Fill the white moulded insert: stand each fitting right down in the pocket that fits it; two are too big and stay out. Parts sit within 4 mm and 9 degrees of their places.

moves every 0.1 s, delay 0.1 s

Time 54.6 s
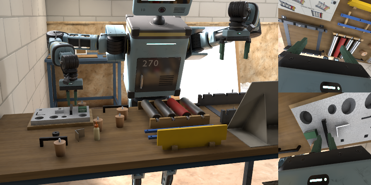C516 R418614582500600500402500479021e381539648 L609552567500600500402500480110e649519629

R550491478500500500540
R555497475500500501529
R557499474
R557500475
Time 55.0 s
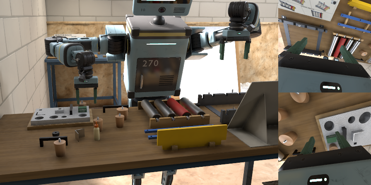C516 R440610572499600500402500479070e385546629 L609552567500600500402500480110e649519629

R558500475e529515444
R555500476
R549500478
R540501482
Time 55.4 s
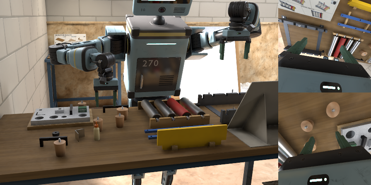C516 R464610562499600501402499479070e398553605 L609552567500600500402500480110e649519629

R531501487499500499500
R521504492
R511506495
R504505498
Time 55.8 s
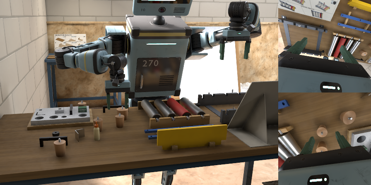C516 R476612557500600500402500479070e408556594 L609552567500600500402500480110e649519629

hold
R500500500
hold
hold
R502507501
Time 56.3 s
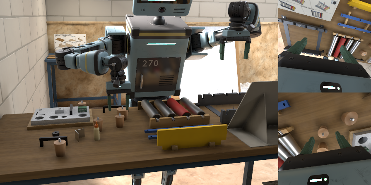C516 R477612556500600500402500479070e409557593 L609552567500600500402500480110e649519629

R504516502
R504523502
R502524501
R501520500
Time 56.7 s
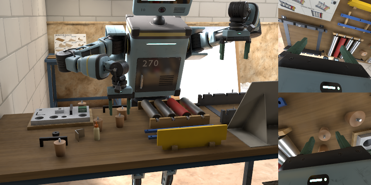C516 R478620557500600500402500479070e410560593 L609552567500600500402500480110e649519629

R500514500
R500507500
hold
hold
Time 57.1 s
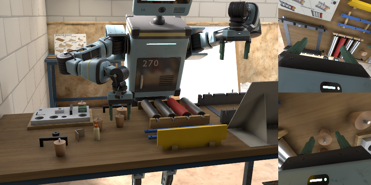C516 R478625557500600500402500479070e410562593 L609552567500600500402500480110e649519629

R500500500500500500468
hold
hold
hold
hold
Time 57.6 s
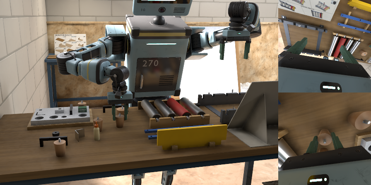C516 R478625557500600500402500479043e410562593 L609552567500600500402500480110e649519629

hold
R500500500500500500494
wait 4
R500490500e499492499
R498480501
R490472503
R479471506
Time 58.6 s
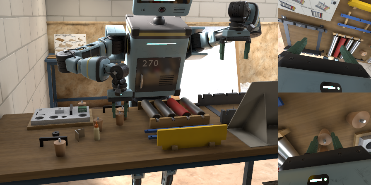C516 R478620557500600500402500479042e410560593 L609552567500600500402500480110e649519629

R463474509
R451483513
R444491515
R443497516
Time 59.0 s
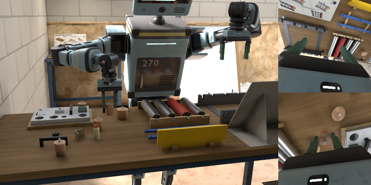C516 R463610561500600499402500479042e399554603 L609552567500600500402500480110e649519629

R448500514
R454501512
R464503510
R471504507
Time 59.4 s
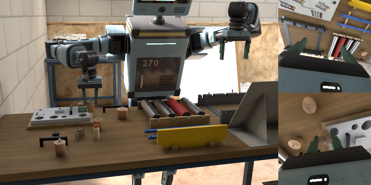C516 R441609567500600500402500479042e387548623 L609552567500600500402500480110e649519629

R483507504
R492509502
R497506501
R500502500
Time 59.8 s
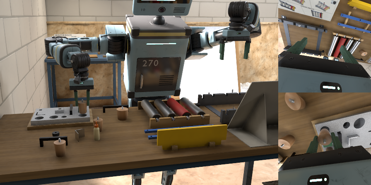C516 R432612569500600500402500479042e385546629 L609552567500600500402500480110e649519629

hold
hold
hold
R500502500
R500504500
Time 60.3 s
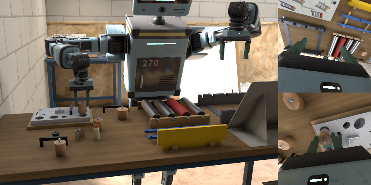C516 R432613569500600500402500479042e385546629 L609552567500600500402500480110e649519629

R500509500
R500513500
R500514499
R500512500
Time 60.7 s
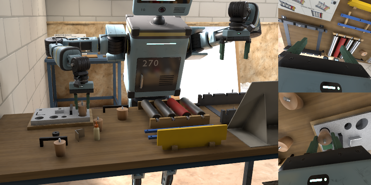C516 R432616569500600500402500479042e385547629 L609552567500600500402500480110e649519629

R501510500
R500508500
R500506500
R500504500
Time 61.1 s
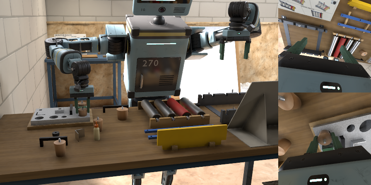C516 R432621569500600500402500479042e385548628 L609552567500600500402500480110e649519629

R500503500
hold
R500502500
hold
R500500500
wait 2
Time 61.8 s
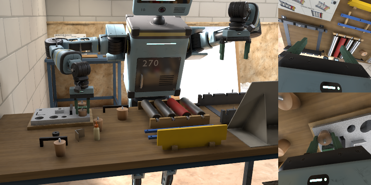C516 R432622569500600500402500479042e385548628 L609552567500600500402500480110e649519629

hold
R500501500500500500511
hold
hold
hold
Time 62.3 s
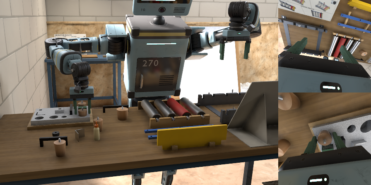C516 R432622569500600500402500479053e385548628 L609552567500600500402500480110e649519629

R500499500
R500493500
R501485499
R504476495
R509471490501500500517
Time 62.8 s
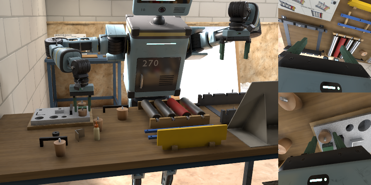C516 R432618569500600500402500479053e385547628 L609552567500600500402500480110e649519629

R518474479
R527481467
R531491462
R531498463
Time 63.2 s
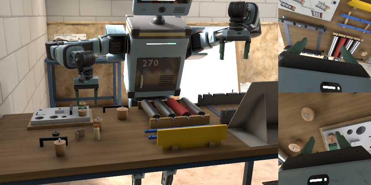C516 R441608558500600500402500479070e389550618 L609552567500600500402500480110e649519629

R527504468
R521507475e519507475
R512510484e512503485
R506511492
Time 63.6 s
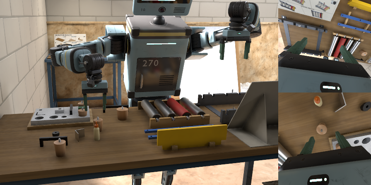C516 R452610545500600501402500479070e400555603 L609552567500600500402500480110e649519629

R502508498
hold
hold
hold
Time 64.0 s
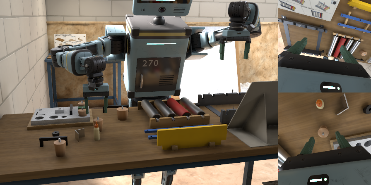C516 R453612544500600500402500479070e401556601 L609552567500600500402500480110e649519629

hold
R502508501
R504517501
R503523501
R502524500
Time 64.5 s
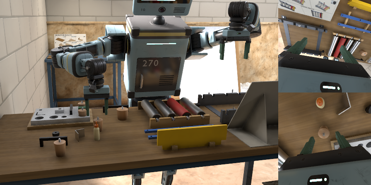C516 R454616544500600500402500479070e402557601 L609552567500600500402500480110e649519629

R501520500
R500514500
R500507500
hold
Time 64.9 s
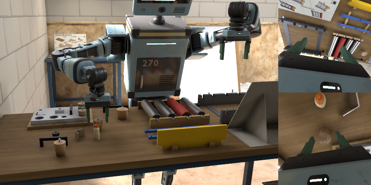C516 R454624544500600500402500479070e402560601 L609552567500600500402500480110e649519629

hold
R500500500500500500468
hold
hold
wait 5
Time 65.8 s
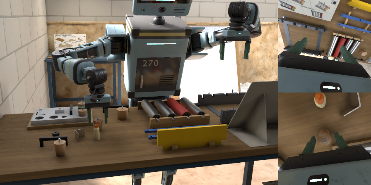C516 R454625544500600500402500479055e402560601 L609552567500600500402500480110e649519629

hold
hold
R500500500500500500494
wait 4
R500491500
R498482501
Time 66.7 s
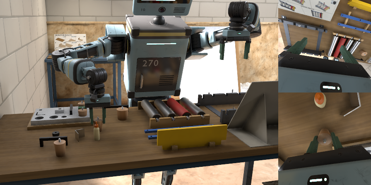C516 R454625544500600500402500479042e402560601 L609552567500600500402500480110e649519629

R491473503
R482470506
R466474511
R454482515
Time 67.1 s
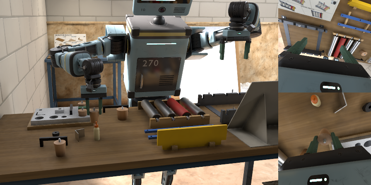C516 R448613546500600500402500479042e399556603 L609552567500600500402500480110e649519629

R448490518
R445495518
R445499518
R447500517
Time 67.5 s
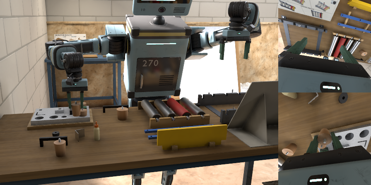C516 R425609554500600500402500479042e389550619 L609552567500600500402500480110e649519629

R451501516
R457502514
R466502511
R474503508500500500500
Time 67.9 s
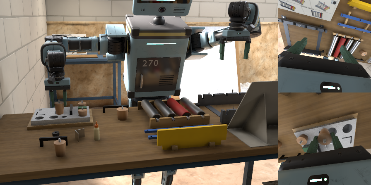C516 R405610560500600500402500479042e384544632 L609552567500600500402500480110e649519629

R485507504
R493509502
R498506501
R500502500
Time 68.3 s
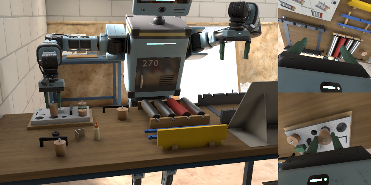C516 R399612562500600500402500479042e383542636 L609552567500600500402500480110e649519629

hold
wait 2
R499501500
R498503500
R499508500
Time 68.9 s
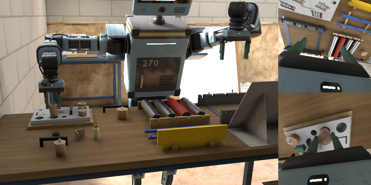C516 R399613562500600500402500479042e383543636 L609552567500600500402500480110e649519629

R500513500
R500515500
R500513500
R500510500
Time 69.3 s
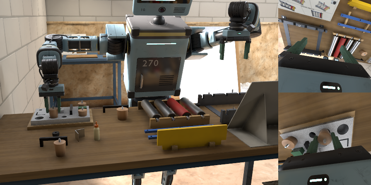C516 R398618562500600500402500479042e383543635 L609552567500600500402500480110e649519629

R500508500
R500506500
R500505500
hold
